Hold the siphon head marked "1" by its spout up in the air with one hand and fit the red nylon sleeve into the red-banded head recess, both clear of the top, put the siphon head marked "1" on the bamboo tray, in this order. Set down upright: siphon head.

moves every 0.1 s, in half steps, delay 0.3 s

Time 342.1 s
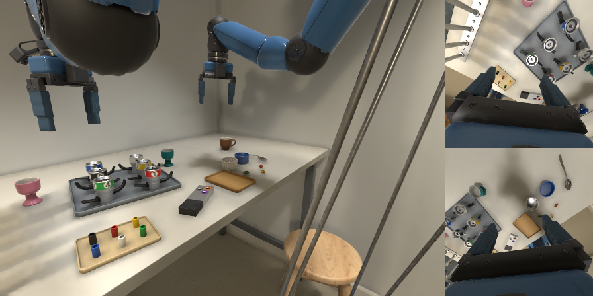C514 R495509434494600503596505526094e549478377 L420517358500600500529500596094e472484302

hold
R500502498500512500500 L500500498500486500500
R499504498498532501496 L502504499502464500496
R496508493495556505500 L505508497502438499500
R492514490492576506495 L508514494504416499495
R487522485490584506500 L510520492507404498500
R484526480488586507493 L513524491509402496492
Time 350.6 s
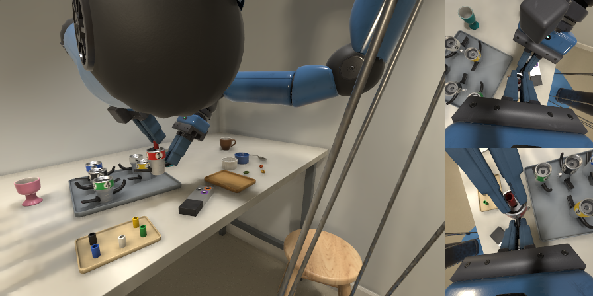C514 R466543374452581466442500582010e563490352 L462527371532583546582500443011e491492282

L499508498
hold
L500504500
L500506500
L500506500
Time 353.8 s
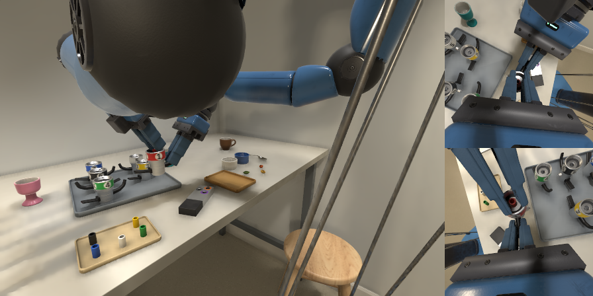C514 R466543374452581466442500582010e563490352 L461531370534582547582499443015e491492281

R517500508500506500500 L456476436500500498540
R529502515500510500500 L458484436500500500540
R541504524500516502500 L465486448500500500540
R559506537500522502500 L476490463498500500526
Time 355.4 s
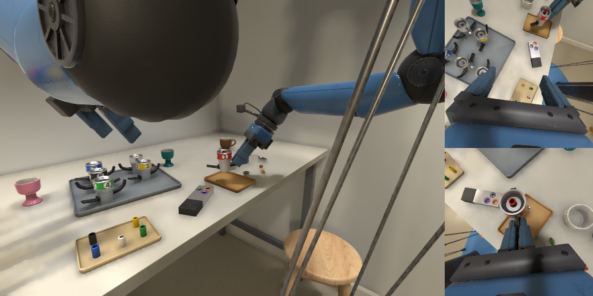C514 R511554400440580495493500600010e586493334 L448521352534581547582498443094e490492278

hold
hold
hold
R500508500500502502500
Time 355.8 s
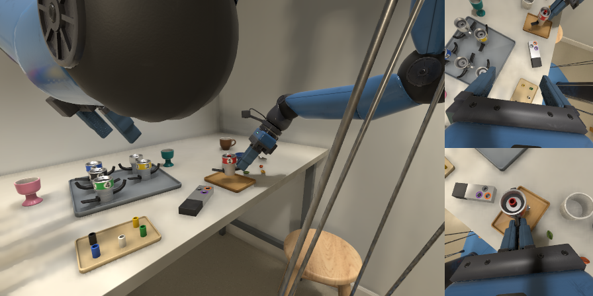C514 R514557401440580497496501600010e586493334 L448521352534581547582498443094e490492278

R502518500499502504500
R502522500501500506500
R500522502501500506500 L500498500
R500516500
R500510500500500500518
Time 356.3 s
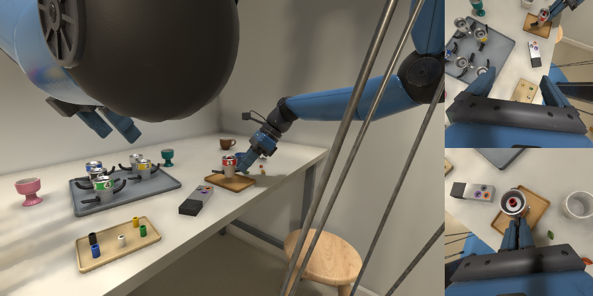C514 R514559401439579498497501600010e586493334 L448522352534581547582498443094e490492278

hold
hold
hold
hold
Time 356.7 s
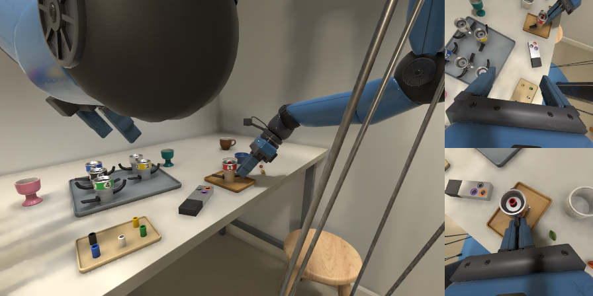C514 R514563402437577498497501600010e585493335 L448521352534581547582498443094e490492278

hold
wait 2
R504488501
R508472500500500500505
R516448504500500498500
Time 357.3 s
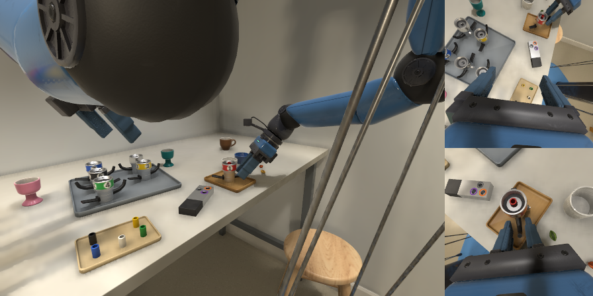C514 R514563402437577498497500600028e585493335 L448521352534581547582498443094e490492278

R525430508501500496537
R540428522500500490500
R551438535500500482540
R548450538501498480540
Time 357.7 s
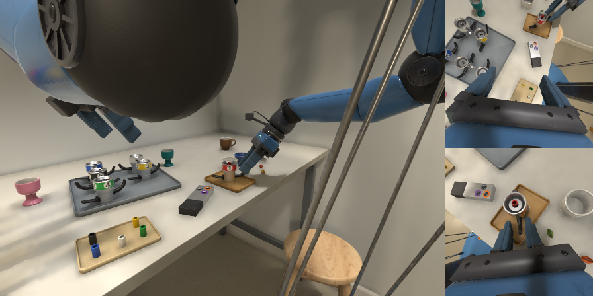C514 R515559402437578498497501600028e586493333 L448521352534581547582498443094e490492278

R540462532500498484536
R527474523501500488500
R517484514
R507492506501500496500
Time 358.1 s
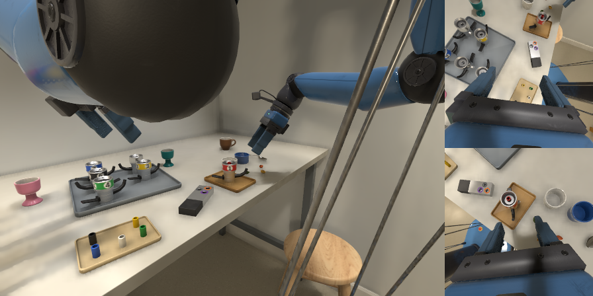C514 R526543408446584498497500600072e585493334 L448521352534581547582498443094e490492278

hold
hold
hold
hold
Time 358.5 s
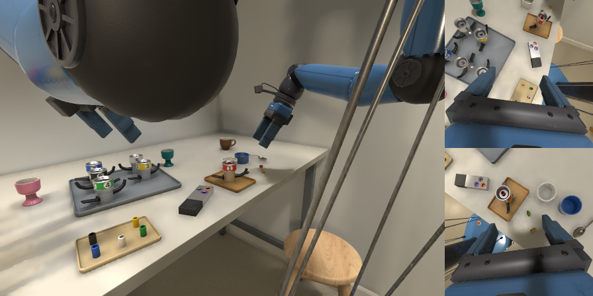C514 R530539411451587499497500600093e584493336 L448521352534581547582498443094e490492278

hold
hold
hold
hold
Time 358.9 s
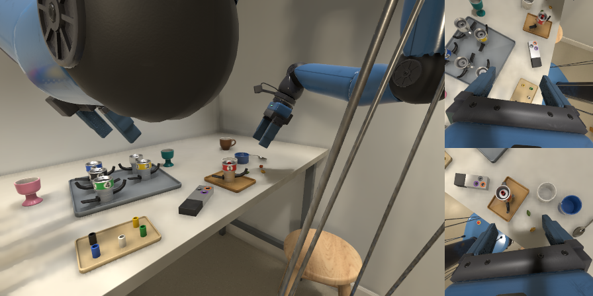C514 R530539411452588499497500600093e584493336 L448521352534581547582498443094e490492278

hold
hold
hold
hold
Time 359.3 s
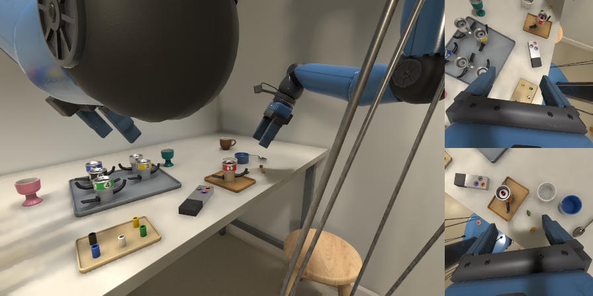C514 R530539411452588499497500600093e584493336 L448521352534581547582498443094e490492278

done
